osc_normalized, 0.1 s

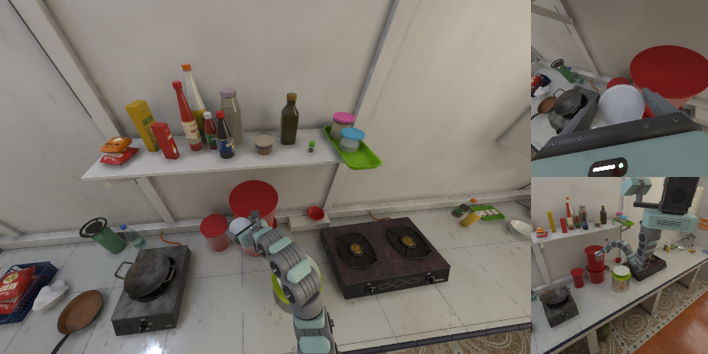R 611 -306 595, 78 -14 -61, -18 -98 0, 97. Base. Camera 273 -64 1253, 47 -56 -68, -77 -64 0

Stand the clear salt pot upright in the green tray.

[-0.072, -0.109, 0.070, -0.002, 0.002, -0.054, -0.62, 0.000, 0.000, 0.000]
